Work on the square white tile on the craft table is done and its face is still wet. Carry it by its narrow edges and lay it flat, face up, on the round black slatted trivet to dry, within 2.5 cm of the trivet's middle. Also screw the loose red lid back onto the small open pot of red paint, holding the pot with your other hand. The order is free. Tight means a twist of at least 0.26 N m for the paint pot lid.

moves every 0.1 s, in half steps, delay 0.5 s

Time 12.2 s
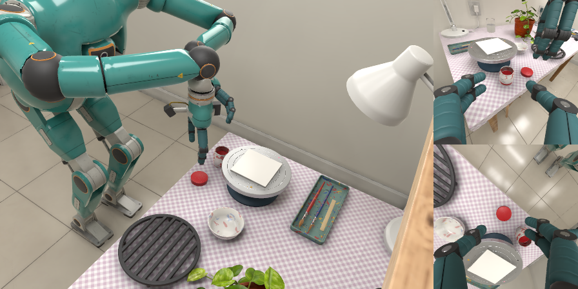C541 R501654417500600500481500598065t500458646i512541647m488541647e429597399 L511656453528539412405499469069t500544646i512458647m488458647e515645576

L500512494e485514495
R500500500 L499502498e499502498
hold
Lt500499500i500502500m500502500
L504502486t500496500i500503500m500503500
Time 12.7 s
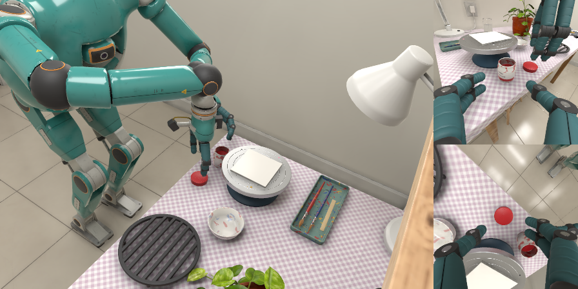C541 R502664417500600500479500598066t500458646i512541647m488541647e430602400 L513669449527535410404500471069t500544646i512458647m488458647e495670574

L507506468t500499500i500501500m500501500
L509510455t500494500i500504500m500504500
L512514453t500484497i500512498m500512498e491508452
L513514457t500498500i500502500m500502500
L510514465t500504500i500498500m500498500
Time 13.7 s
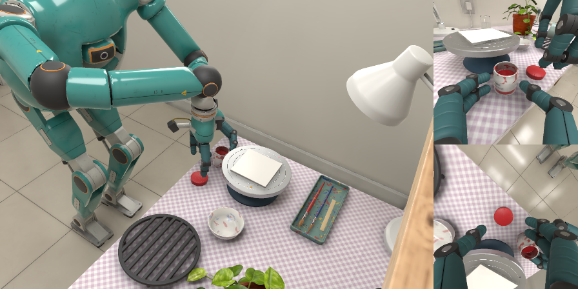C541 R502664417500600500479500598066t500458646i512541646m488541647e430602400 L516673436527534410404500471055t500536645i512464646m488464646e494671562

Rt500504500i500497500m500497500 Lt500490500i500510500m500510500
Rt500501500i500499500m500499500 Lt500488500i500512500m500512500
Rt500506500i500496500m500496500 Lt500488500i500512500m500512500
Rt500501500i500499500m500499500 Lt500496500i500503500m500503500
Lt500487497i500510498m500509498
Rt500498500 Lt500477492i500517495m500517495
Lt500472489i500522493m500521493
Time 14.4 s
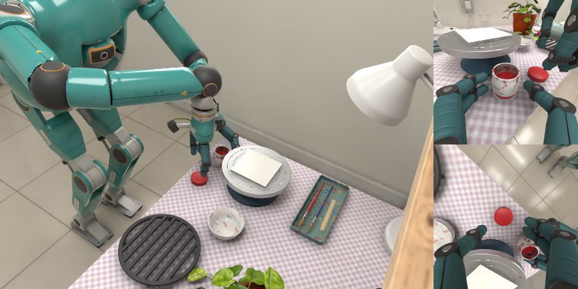C541 R502664417500600500479500598062t500460646i512539647m488539647e430602400 L516674435527534410404500471052t500535645i512466647m488466647e494671561

hold
Lt500472488i500524492m500523493
hold
hold
hold
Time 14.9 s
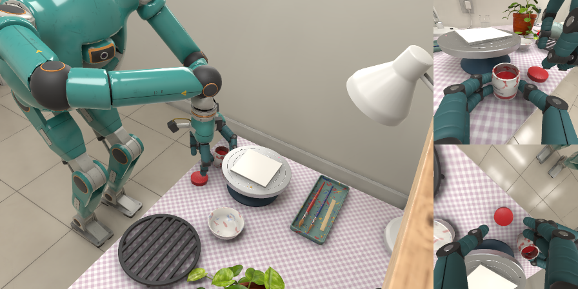C541 R502664417500600500479500598059t500461646i512538647m488538647e430602400 L516674435527534410404500471037t500527645i512473646m488473646e494671561

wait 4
L504496507
L506490516
L511490528
L516494537
R500514497 L518498543
R502534493 L518500545
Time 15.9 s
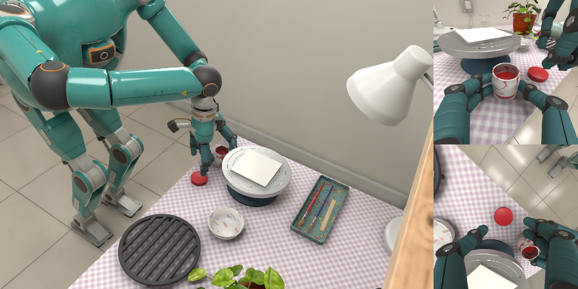C541 R502664417500600500479500598060t500461646i512538647m488538647e430602400 L517673436528535410404500471036t500526645i512473646m488474646e495671561

R503546492 L518502545
R502550493 L516502544
R500544497 L513504534
R500536500 L510508523
R500520500 L506508513
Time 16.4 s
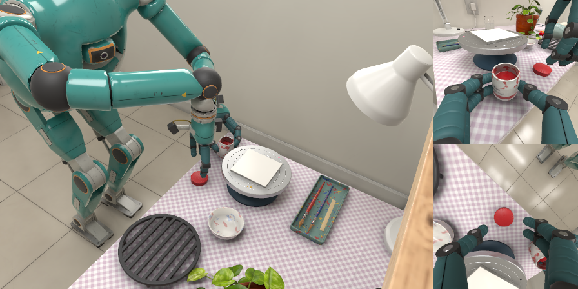C541 R502667416500600500479500598060t500461646i512538647m488538647e430604400 L520672446528535410404500471036t500526645i512473646m488474646e497668571

R500508500
hold
hold
Rm500501500
Rt500502500i500499500m500499500 L500500500
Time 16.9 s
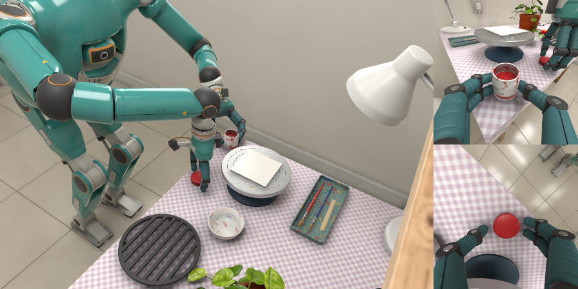C541 R503677415500600500479500598060t500461646i512537646m488537646e431609400 L524674454527534410404500471036t500526645i512473646m488474646e498666580

R499504498t500510500i500490500m500490500
R499500498t500512500i500488500m500488500
Rt500512500i500488500m500488500
R500500500t500507498i500495499m500495499
Rt500517495i500488497m500489497
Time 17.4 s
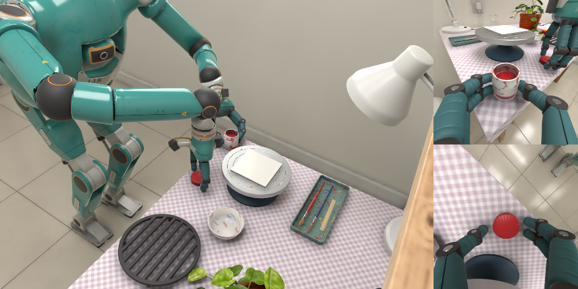C541 R503677415500600500479500598060t500461645i512538646m488538646e431609400 L524674454528534410404500471036t500526645i512473646m488474646e498666580

Rt500527489i500480494m500482494
Rt500528489i500478493m500480494
Rt500528489i500476492m500478493
hold
hold
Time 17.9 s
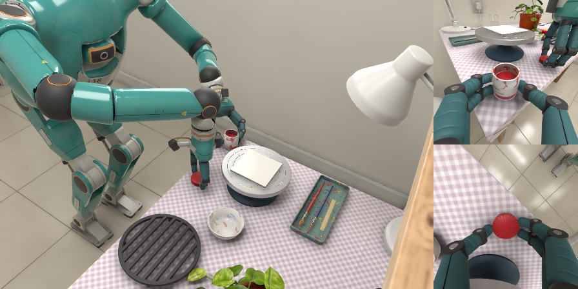C541 R503677415500600500479500598040t500471645i512529646m488527646e431609400 L524674454528534410404500471036t500526645i512473646m488474646e498666580

R500486500500498500500
R500468500
R500444500500496500500
R500424500500494500500e499456498
R505412512500486500500
R513410528500478500500
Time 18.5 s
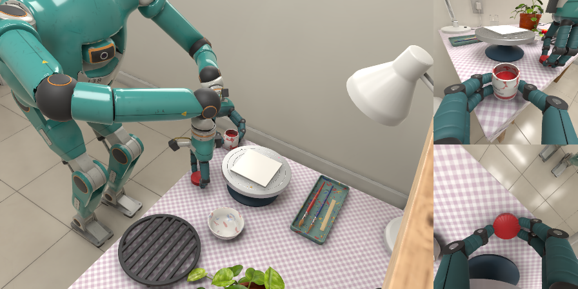C541 R503676415500600500479500598038t500473644i512529646m488526646e431609400 L524674454528534410404500471036t500526645i512473646m488474646e498666580

R525434547500454500500
R532466562500426500500
R538490575500410500500e546496545
R543498584500406500500e552498555
R543502587500406500500e552500561
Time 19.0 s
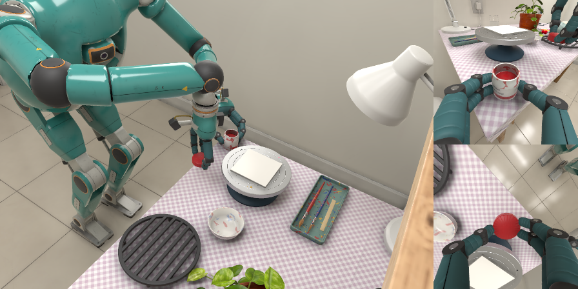C541 R504655418500600500468500595038t500473644i512528646m488526646e432598401 L524674454528534410404500471036t500526645i512473646m488474646e498666580

R539502580499408498500e549502561
R537504574499420498500e539500558
R533510569500442500500
R529510559500462500500
R523510546500478497500
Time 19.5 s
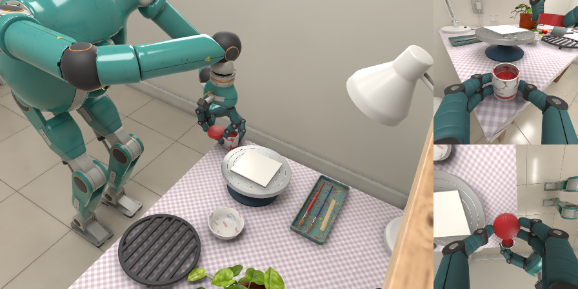C541 R515651439499600500409499542038t500473644i512528646m488526646e445597415 L524674454528534410404500471036t500526645i512473646m488474646e498666580

R515508527500488497500
R506504510
hold
hold
R501512489
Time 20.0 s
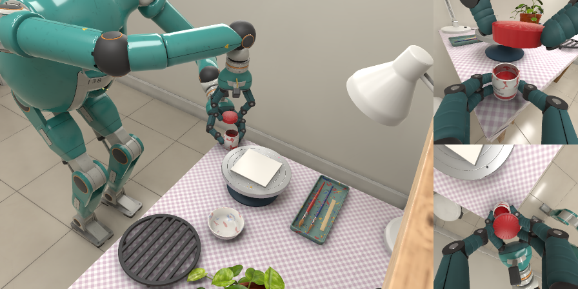C541 R524653456500600500400500493038t500473644i512528646m488526646e454598430 L524674454528534410404500471036t500526645i512473646m488474646e498666580

R502526477
R502534475
R502534480
R501534489
R500532494
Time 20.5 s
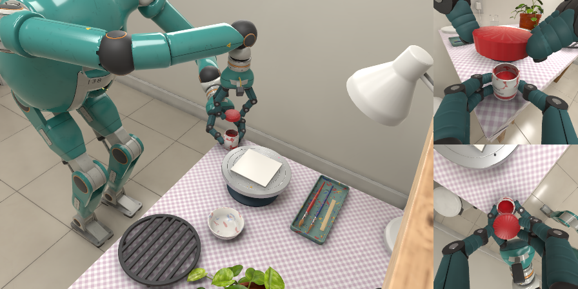C541 R525656456500600500400500491038t500473644i512528646m488526646e455599431 L524674454528534410404500471036t500526645i512473646m488474646e498666580

R499526498
R500518500
R501510502
hold
Rt500526491i500475492
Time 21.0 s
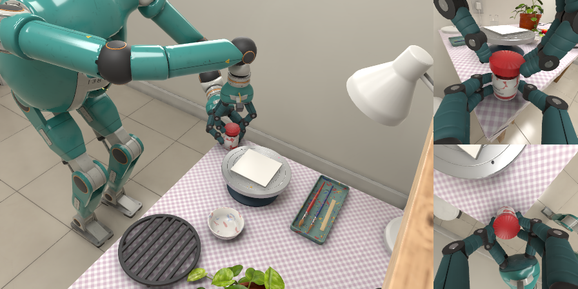C541 R525665452500600500400500491038t500473644i512528646m488526646e454604429 L524674454528534410404500471036t500526645i512473646m488474646e498666580

R500502500
R498500501500504500500
R500502500500522500500
R502504499500542500500
R502504499500568500500e501496502
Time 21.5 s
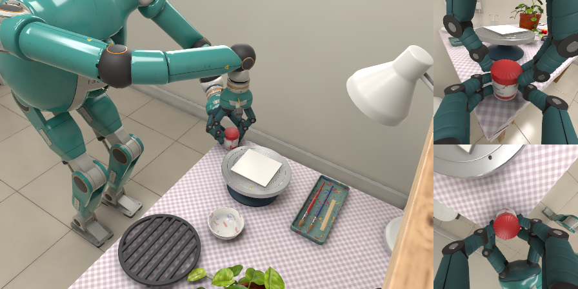C541 R525666452500600500400500491038t500473645i512528646m488526646e454606429 L524674454528534410404500471036t500526645i512473646m488474646e498666580

R502504499500588500500
R500502497500596500500
R500502497500600500500
R499504498500600500500e497498497
R499504498500600500500
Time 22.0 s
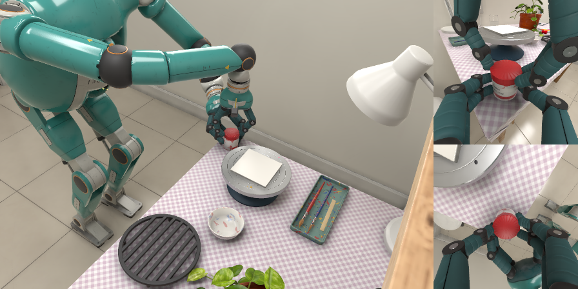C541 R525666452500600500402500522038t500472645i512528646m488526646e454605429 L524674454527534410404500471036t500526645i512473646m488474646e498666580

R499502498500598500500
R499502498501598502500
R497504500501600502500e497498497
R497504500500600500500
R497502500500598500500
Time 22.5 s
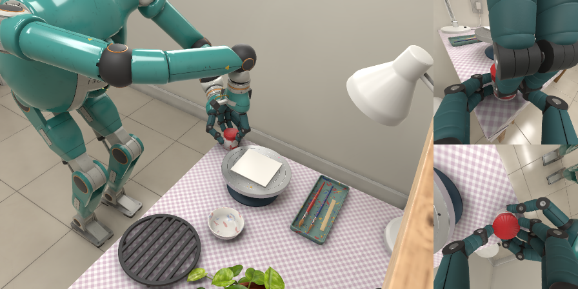C541 R525667451500600500460500591038t500472645i512528646m488526646e454605429 L524674454527534410404500471036t500526645i512473646m488474646e498666580

R497502500501598502500
R497504500501598502500e499498498
R497504503500598500500
R497502503500598500500
R497502503501598502500
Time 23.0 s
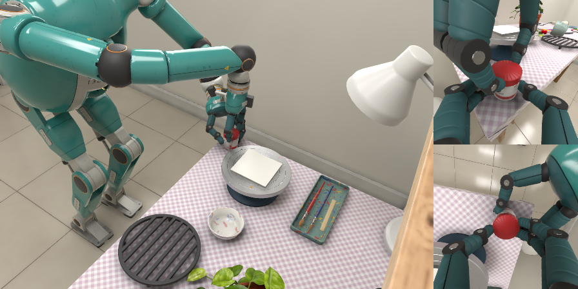C541 R525667451500600500550500587038t500472645i512528646m488526646e454605429 L524674454527534410404500471036t500526645i512473646m488474646e498666580

R498504501501600502500e500498500
R497504503500598500500
R498504504500598500500
R498504504501598502500
R500504503501598502500e503498503
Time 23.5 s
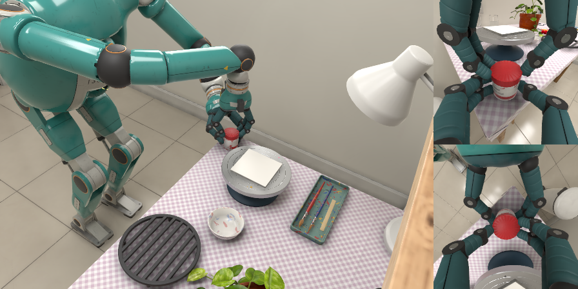C541 R524667451500600500599500511038t500472645i512528646m488526646e454605428 L524674454527534410404500471036t500526645i512473646m488474646e498666580

R500506503501596502500
R501504504500590500500
R501504504500580500500
R500504503503568500500
R500504503503554500500e500496500 Lt500474490i500525491m500524492
